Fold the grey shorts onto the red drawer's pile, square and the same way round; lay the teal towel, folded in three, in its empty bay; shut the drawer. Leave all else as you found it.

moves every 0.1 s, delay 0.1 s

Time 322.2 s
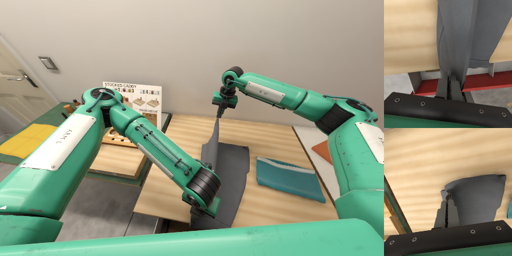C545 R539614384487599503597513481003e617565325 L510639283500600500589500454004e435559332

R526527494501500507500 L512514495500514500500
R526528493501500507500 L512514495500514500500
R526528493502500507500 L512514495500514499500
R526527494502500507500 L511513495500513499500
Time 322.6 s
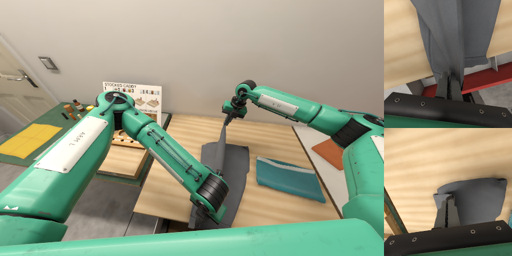C545 R550625381477597504595523481003e628572316 L515645281499600500578501437004e442562332

R525526494502500507500 L511513495500513500500
R525525495502501506500 L511512496500513500500
R524524495502501506500 L511512496499513500500
R524524495502500506500 L510511496499513500500
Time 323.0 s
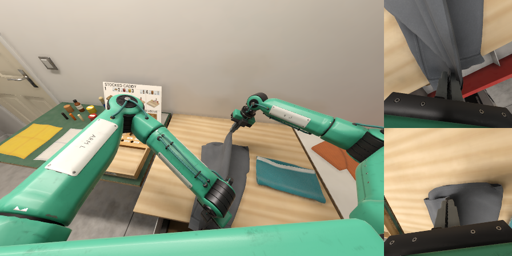C545 R561636379468595506593533482003e637577306 L520650280500600500565500424004e449565331

R524524495502500505500 L509511495500513500500
R524524495501500505500e511505484 L510511495500513500500
R524523495501500505500 L510511495500513500500
R523522496502501505500 L509510496500513500500
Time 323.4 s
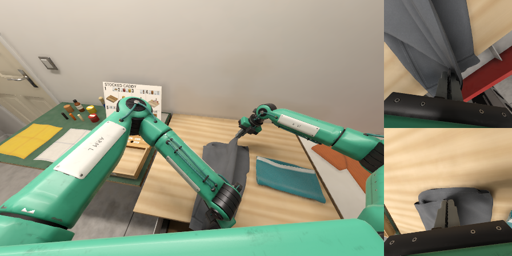C545 R570646377461592507590540483003e643580298 L525655279499600500550501413004e455566330

R522521496502501504500 L509509495500513499500
R520519496502500504500 L509509495499513499500
R519516497502500504500 L508509495499513500500e507512497
R517514498502501503500 L507508495499512500500e502519497
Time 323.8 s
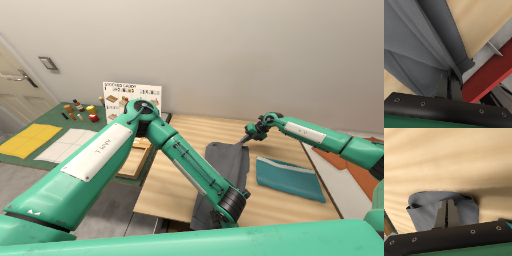C545 R579655375455589508587546483003e646582292 L530658278500600500533500406004e460568329

R516513498501501502500 L507508495500512500500e502519497
R514511499501501502500 L507507495500513500500e503519496
R512509499 L507506495500512500500e501521496
R509505500502500501500 L504504495499508500500e499516497
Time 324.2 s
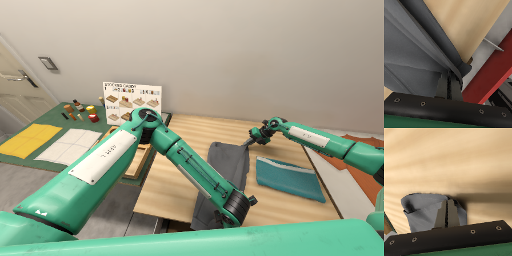C545 R585660373451587508585549483003e648583289 L534662278500600501517501401005e462575328

hold
L498500496
hold
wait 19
L498500495499499500510
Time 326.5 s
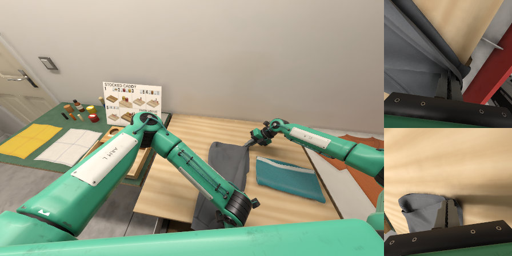C545 R586662373450586508585550484003e648584288 L535663278500600501513501401005e462579327

L498500494499497500518
L498499494500494500500
L499497497500491500500
L500489497500488500500
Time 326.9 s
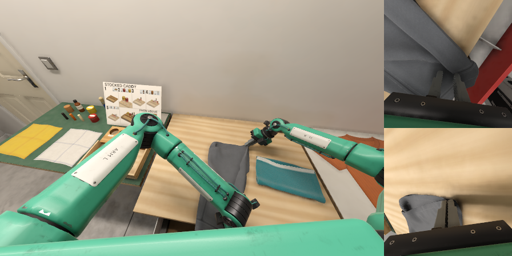C545 R587661374451586509585550484003e648584288 L534663276500600500517500401023e462580327

L500481497500486500500
L499473498500485500500
L497469499500484500506
L494473501500484500500
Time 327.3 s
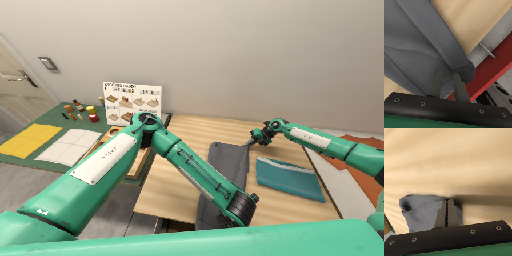C545 R587662374451586509585550484003e648584288 L535656275500600500536500407023e461578328

L490481502500483500505
L487486504500483500500
L486487504500483500505
L486487505500483500500
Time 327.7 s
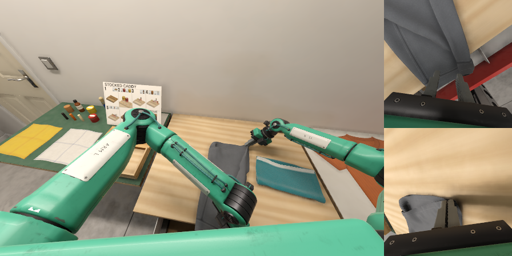C545 R587662374451586509585550484003e648584288 L531647276500600500557500418034e457576329

L486488505500483500504
L485490506500484500500
L485491507500484500500
L484493507500483500500
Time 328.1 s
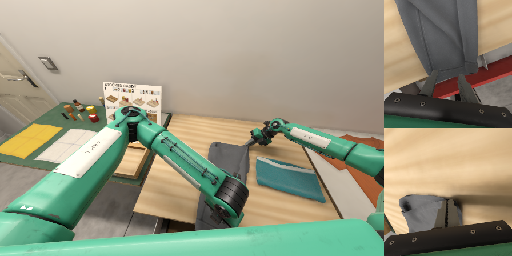C545 R587662374451586509585550484003e648584288 L526642279500600500576500435043e449575330

L484494508500483500500
L483495509500483500500
L483495510500483500500
L482495511500484500500
